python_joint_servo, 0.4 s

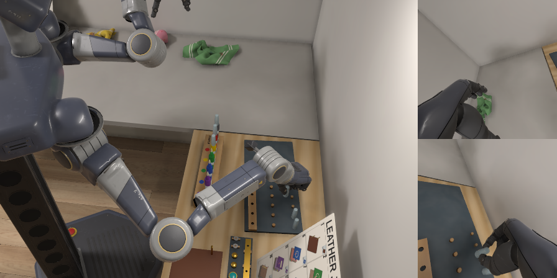R joints 60 68 -76 75 65 -59 -2, 601 -344 84, 0 0 -100, 98 22 0, 1, tips 15 35 124, 16 58 125, 7 45 64, -10 41 57, -22 41 52. L joints -32 100 49 98 -70 -113 -56, 478 262 381, 0 0 -100, -100 0 0, 96, tips 15 12 123, 21 -106 124, 4 -106 125, -13 -107 122, -28 -104 102. Torso joints 509. Base. Camera 97 -908 1041, 28 63 -72, 91 -40 0
right.servo_j([1.042, 1.180, -1.335, 1.311, 1.142, -1.031, -0.026])
right.gripper.move(0.001)
right.move_thumb(0.015, 0.035, 0.124)
right.move_index(0.016, 0.058, 0.125)
right.move_middle(0.007, 0.045, 0.064)
right.move_ring(-0.010, 0.041, 0.057)
right.move_little(-0.022, 0.041, 0.052)
left.servo_j([-0.558, 1.750, 0.853, 1.714, -1.228, -1.965, -0.983])
left.gripper.move(0.096)
left.move_thumb(0.015, 0.012, 0.123)
left.move_index(0.021, -0.106, 0.124)
left.move_middle(0.004, -0.106, 0.125)
left.move_ring(-0.013, -0.107, 0.122)
left.move_little(-0.028, -0.104, 0.102)
torso.move(0.509)
base.move(0.000, 0.000, 0.000)

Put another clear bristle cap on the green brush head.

right.servo_j([1.092, 1.210, -1.331, 1.663, 1.037, -1.204, 0.292])
right.gripper.move(0.000)
right.move_thumb(0.017, 0.046, 0.121)
right.move_index(0.018, 0.048, 0.122)
right.move_middle(0.007, 0.045, 0.063)
right.move_ring(-0.010, 0.043, 0.056)
right.move_little(-0.022, 0.042, 0.051)
left.servo_j([-0.558, 1.750, 0.853, 1.712, -1.227, -1.964, -0.981])
